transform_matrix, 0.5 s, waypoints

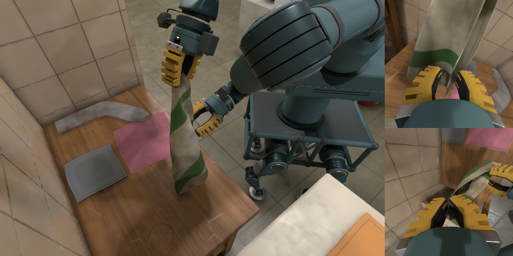R 469 393 940, 27 49 -83, -40 -72 -56, 0. L 440 349 753, 68 65 -34, 73 -65 20, 28. Camera 367 764 1231, 12 -64 -76, -99 -16 -3
right matrix: 0.873 -0.402 0.274 0.469 -0.487 -0.721 0.493 0.393 -0.001 -0.564 -0.826 0.940; gripper: 0.000
left matrix: 0.092 0.731 0.676 0.440 0.389 -0.652 0.651 0.349 0.917 0.203 -0.344 0.753; gripper: 0.028

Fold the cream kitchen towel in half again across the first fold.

right matrix: 0.874 -0.402 0.274 0.469 -0.487 -0.721 0.493 0.393 0.000 -0.564 -0.826 0.941
left matrix: 0.092 0.731 0.676 0.451 0.388 -0.652 0.652 0.357 0.917 0.203 -0.343 0.750; gripper: 0.000
